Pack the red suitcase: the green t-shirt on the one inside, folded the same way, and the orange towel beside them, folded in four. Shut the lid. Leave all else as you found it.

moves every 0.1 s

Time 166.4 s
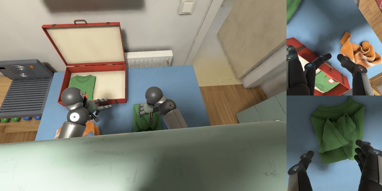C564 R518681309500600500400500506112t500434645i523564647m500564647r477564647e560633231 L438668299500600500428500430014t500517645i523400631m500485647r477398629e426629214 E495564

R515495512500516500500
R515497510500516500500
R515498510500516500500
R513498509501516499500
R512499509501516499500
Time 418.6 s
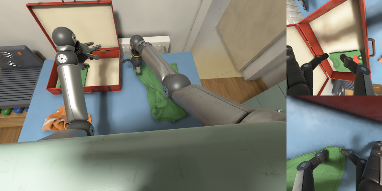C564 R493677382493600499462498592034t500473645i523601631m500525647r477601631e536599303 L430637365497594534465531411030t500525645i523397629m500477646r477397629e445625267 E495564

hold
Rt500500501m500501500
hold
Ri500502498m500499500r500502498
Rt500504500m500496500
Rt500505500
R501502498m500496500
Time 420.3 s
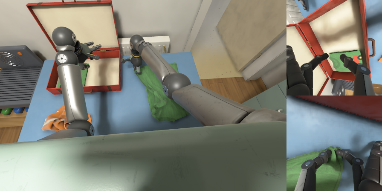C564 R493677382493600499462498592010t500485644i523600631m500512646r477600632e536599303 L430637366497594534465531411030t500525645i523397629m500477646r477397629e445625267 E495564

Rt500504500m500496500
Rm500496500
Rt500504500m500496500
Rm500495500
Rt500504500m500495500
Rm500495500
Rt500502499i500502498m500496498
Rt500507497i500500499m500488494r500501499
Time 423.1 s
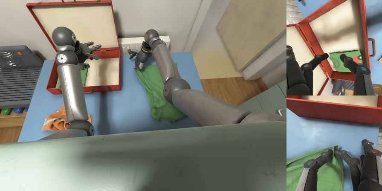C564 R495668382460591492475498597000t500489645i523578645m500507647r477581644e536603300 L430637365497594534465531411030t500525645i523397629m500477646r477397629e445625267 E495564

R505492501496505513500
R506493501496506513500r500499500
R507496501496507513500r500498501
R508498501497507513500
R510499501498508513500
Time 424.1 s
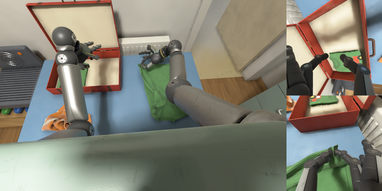C564 R506666386422563503503499600000t500489644i523578645m500507647r477578645e538603300 L430637365497594534465531411030t500525645i523397629m500477646r477397629e445625267 E495564

R517500502500507510500
R516502502500507509500
R516507502500506509500
R517511502501505508500
R516512502501505507500
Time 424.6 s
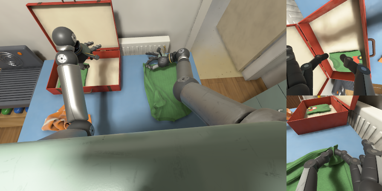C564 R514670388414549512514500599000t500489644i523578645m500507647r477578645e546604302 L430637365497594534465531411030t500525645i523397629m500477646r477397629e445625267 E495564

R514512501501505505500
R508507500501503503500
hold
hold
hold
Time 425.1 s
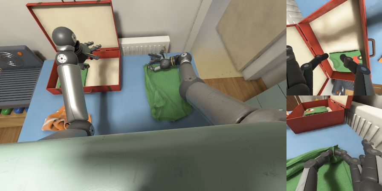C564 R517673389412545516518500598000t500489644i523578645m500507647r477578645e552605303 L430637365497594534465531411030t500525645i523397629m500477646r477397629e445625267 E495564

hold
hold
R500498498
hold
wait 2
R502499499500500499500
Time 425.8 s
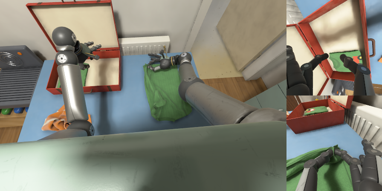C564 R517673389412545516518500598000t500489644i523578645m500507647r477578645e551605303 L430637365497594534465531411030t500525645i523397629m500477646r477397629e445625267 E495564

R505500499499500497500
R507500500499500496500
R507500500499500496500
R508500500500500496500
R507500500500500496500
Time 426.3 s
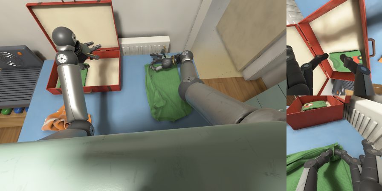C564 R521674389416552515518500598000t500489644i523578645m500507647r477578645e551605303 L430637365497594534465531411030t500525645i523397629m500477646r477397629e445625267 E495564

R503500499
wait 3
Rt500510496i500502499m500482491r500502499
Rt500501498i500511494m500495496r500512494
Rt500491500i500514492m500510499r500516491
Rt500487501i500518488m500515500r500519487
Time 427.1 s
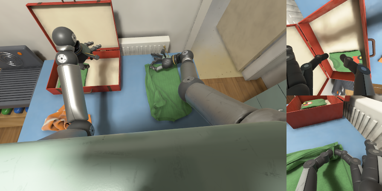C564 R521674389416553515518500598003t500488644i523587641m500508646r477588641e551605303 L430637365497594534465531411030t500525645i523397629m500477646r477397629e445625267 E495564

Rt500487501i500516488m500517501r500514490
Rt500492501m500509501
Rt500497500r500505496
hold
hold
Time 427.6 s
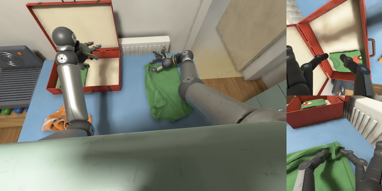C564 R521674389416553515518500598028t500476645i523602629m500522647r477602630e551605303 L430637365497594534465531411030t500525645i523397629m500477646r477397629e445625267 E495564

hold
R507496499500500499500
R514494498499500498500
R519493498499500497500
R521492498500500496500
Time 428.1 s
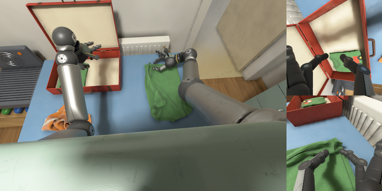C564 R527672389418556515518501598028t500477645i523602629m500522647r477603629e551605303 L430637365497594534465531411030t500525645i523397629m500477646r477397629e445625267 E495564

R524490498499501493500
R525489496498501491500
R526488495498501490500
R527487494497502489500
R527486494497502489500
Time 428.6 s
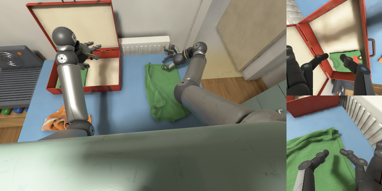C564 R542667387430570514521501598028t500477645i523602629m500522647r477603629e547606301 L430637365497594534465531411030t500525645i523397629m500477646r477397629e445625267 E495564

R527485493498502489500
R525486492498502489500
R524486492497502490500
R522486492497502491500
R520487492498501492500
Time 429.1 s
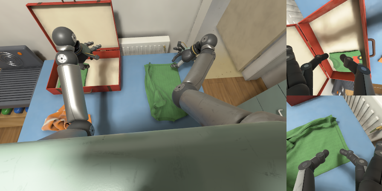C564 R555660383445583513525501597028t500477645i523602629m500522647r477603629e545608298 L430637365497594534465531411030t500525645i523397629m500477646r477397629e445625267 E495564

R516489492499501493500
R514490493499501494500
R507494496
R502498498499500499500
hold
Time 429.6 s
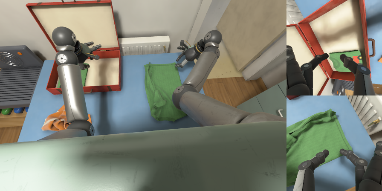C564 R560657382451586513526500596028t500477645i523603629m500522647r477603629e545609297 L430637365497594534465531411030t500525645i523397629m500477646r477397629e445625267 E495564

R500499499
hold
hold
R503504507501497499500t500497500m500503500
R506509514501493498500
R508514518501490498500m500502500
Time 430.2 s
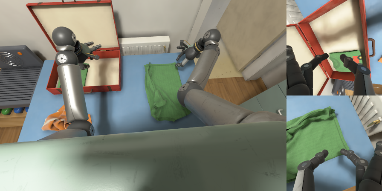C564 R561659385452587511521500598032t500475645i523603629m500524647r477603629e551609299 L430637366497594534465531411030t500525645i523397629m500477646r477397629e445625267 E495564

R507517518501489498500
R504519514501489498500
R501520510501488498500
R498520505501490498500
R498517502501492499500
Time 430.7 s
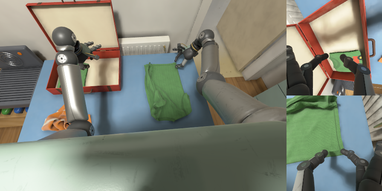C564 R563671392454589500499499600034t500474645i523603629m500525647r477603629e568601307 L430637365497594534465531411030t500525645i523397629m500477646r477397629e445625267 E495564

R498509500
hold
hold
hold
hold
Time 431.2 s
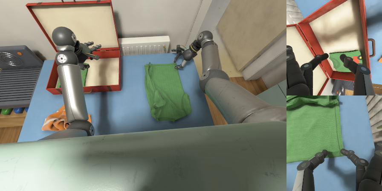C564 R562672392454589500497498600034t500474645i523603629m500525647r477603629e570600308 L430637365497594534465531411030t500525645i523397629m500477646r477397629e445625267 E495564

R500502499
R501505499
R502507498
R503508498
R503507498
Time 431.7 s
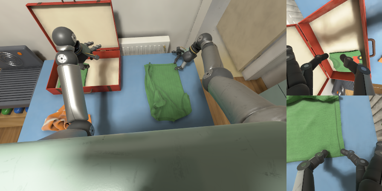C564 R564677393454589500497498600034t500474645i523603629m500525647r477603629e573598309 L430637365497594534465531411030t500525645i523397629m500477646r477397629e445625267 E495564

R502506498
hold
R500502498500500499500
R500502498
hold
Rt500501500m500498500
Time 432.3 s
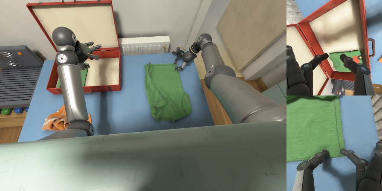C564 R564677393454589500497499600034t500473645i523603629m500525647r477603629e575596310 L430637366497594534465531411030t500525645i523397629m500477646r477397629e445625267 E495564

Rt500504500m500495500
hold
Rm500495500
Rt500504500m500495500
Rt500504500m500495500
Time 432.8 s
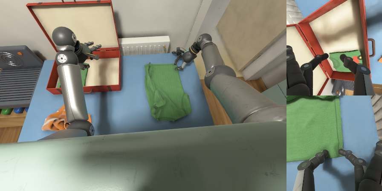C564 R564677393454589499497499600026t500475645i523603629m500518646r477603629e575596310 L430637366497594534465531411030t500525645i523397629m500477646r477397629e445625267 E495564

Rt500505500m500495500
Rm500495500
Rt500505500m500495500
Rt500505500m500495500
Rt500505500m500495500
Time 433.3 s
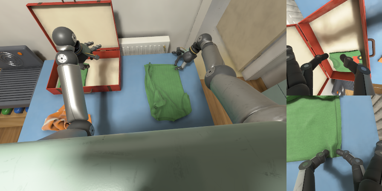C564 R564677393455589499497499600017t500477645i523603629m500512647r477603629e575596311 L430637366497594534465531411030t500525645i523397629m500477646r477397629e445625267 E495564

Rt500506500m500495500
Rm500495500
Rt500506499m500495500
Rt500507499m500495500
Rm500495500
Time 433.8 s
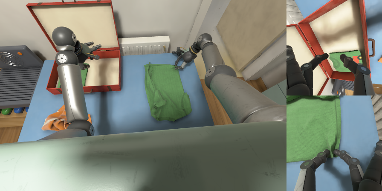C564 R564677393455589499496499600007t500480645i523603629m500505647r477603629e575596311 L430637366497594534465531411030t500525645i523397629m500477646r477397629e445625267 E495564

Rm500495500
Rt500506500
hold
Rt500506499m500497499
Rt500507499
R499503498t500507498i500499501m500491496r500499500
Rt500511496i500494505m500484492r500496503
Rt500515493m500478487r500494505
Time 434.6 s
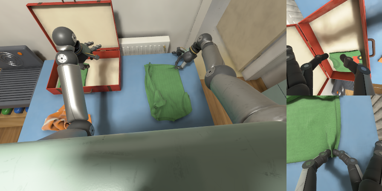C564 R564677393455589499496499600001t500484646i523600632m500502647r477600631e575596311 L430637366497594534465531411030t500525645i523397629m500477646r477397629e445625267 E495564

Ri500494505r500494505
Ri500494505m500479488r500494505
Ri500494505r500494505
Ri500493505r500493505
Ri500494504r500493504
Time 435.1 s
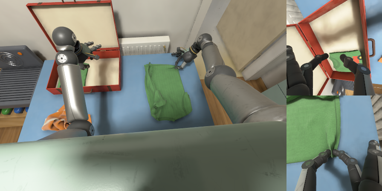C564 R564677393455589500497499600001t500483645i523591639m500502647r477591639e575596310 L430637366497594534465531411030t500525645i523397629m500477646r477397629e445625267 E495564

Ri500497502r500495503
Ri500496502r500494503
R499502498r500493504
R499499498501499497500i500497502
R498496498501499494500i500496502r500494503
R497492498500499492500
